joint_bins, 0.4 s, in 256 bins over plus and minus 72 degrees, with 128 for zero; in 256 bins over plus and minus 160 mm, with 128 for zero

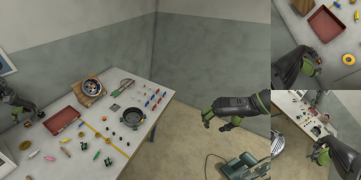R joints 101 81 -93 124 113 -62 -30, 364 -243 1012, 2 1 -100, 37 93 1, 29, tips 15 24 124, 23 68 125, 6 69 126, -10 41 66, -21 39 60. L joints 46 60 -25 49 64 -91 -54, 416 616 852, -44 25 -86, -74 44 51, 44, tips 15 -17 124, 24 -76 125, 6 -77 125, -10 -40 66, -22 -40 60. Torso joints 406. Base. Head 6 41. Camera 106 9 1383, 75 7 -66, 10 -100 0

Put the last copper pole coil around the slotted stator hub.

128 128 128 128 128 128 128 77 128 128 128 128 128 128 128 128 128 128 128 128 128 128 128 125 126 128 125 128 133 126 119 128 128 128 128 128 128 128 128 128 128 128 128 128 128 128 128 128 128 128 128 128
